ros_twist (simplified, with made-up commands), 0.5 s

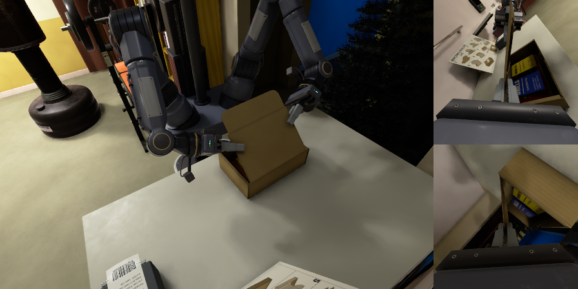R 502 -91 148, 24 91 -34, -71 -8 -70, 6. L 483 105 149, 42 -84 -34, -70 -6 -71, 5. Base. Camera 905 -318 611, -67 26 -69, 44 89 -9

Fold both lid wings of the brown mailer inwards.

right_twist: {linear: {x: 0.001, y: 0.001, z: 0.000}, angular: {x: -0.01, y: -0.01, z: 0.01}}
right_gripper: {position: 0.000}
left_twist: {linear: {x: -0.010, y: 0.016, z: -0.009}, angular: {x: 0.01, y: 0.00, z: -0.01}}
left_gripper: {position: 0.049}
cmd_vel: {linear: {x: 0.000, y: 0.000}, angular: {z: 0.000}}
